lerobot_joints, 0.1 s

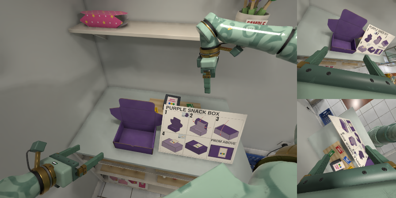R joints 106 69 -104 98 -140 137 -61, 378 -451 442, -24 -20 -95, -60 80 -1, 110. L joints -9 10 -8 133 -163 89 -44, 353 89 313, 48 -68 -55, -69 -68 24, 110. Torso joints 567. Base. Head -24 45. Camera 91 -33 769, 65 -29 -70, -41 -91 0
{"right_j1.pos": 106.2, "right_j2.pos": 68.6, "right_j3.pos": -104.2, "right_j4.pos": 97.9, "right_j5.pos": -140.1, "right_j6.pos": 137.4, "right_j7.pos": -61.0, "right_grip.pos": 100, "left_j1.pos": -9.4, "left_j2.pos": 10.2, "left_j3.pos": -8.1, "left_j4.pos": 133.5, "left_j5.pos": -162.8, "left_j6.pos": 89.0, "left_j7.pos": -43.7, "left_grip.pos": 100, "t1.pos": 567.5, "forward.pos": 0.0, "left.pos": 0.0, "turn_left.pos": 0.0, "pan.pos": -24.3, "tilt.pos": 44.6}

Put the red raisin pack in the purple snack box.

{"right_j1.pos": 106.1, "right_j2.pos": 68.5, "right_j3.pos": -104.2, "right_j4.pos": 97.7, "right_j5.pos": -140.0, "right_j6.pos": 137.3, "right_j7.pos": -61.0, "right_grip.pos": 100, "left_j1.pos": -9.2, "left_j2.pos": 10.2, "left_j3.pos": -8.0, "left_j4.pos": 133.3, "left_j5.pos": -162.8, "left_j6.pos": 89.1, "left_j7.pos": -43.7, "left_grip.pos": 100, "t1.pos": 567.5, "forward.pos": -13.6, "left.pos": -34.6, "turn_left.pos": 5.1, "pan.pos": -24.3, "tilt.pos": 44.6}
